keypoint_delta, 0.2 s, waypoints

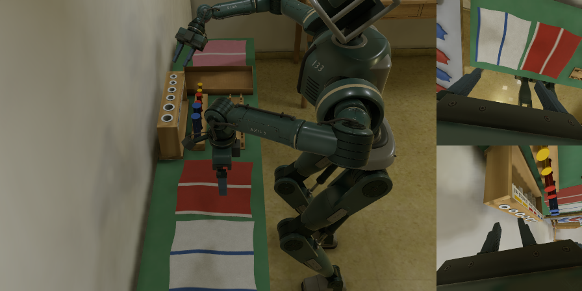R -187 979 1487, -46 59 -66, 87 19 -45, 35. L -23 894 817, 0 100 0, 3 0 100, 110. Base. Camera 1195, -3 69 72, 100 4 0

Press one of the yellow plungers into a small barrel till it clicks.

R501491502512506493516514507 L500500500 B500499500
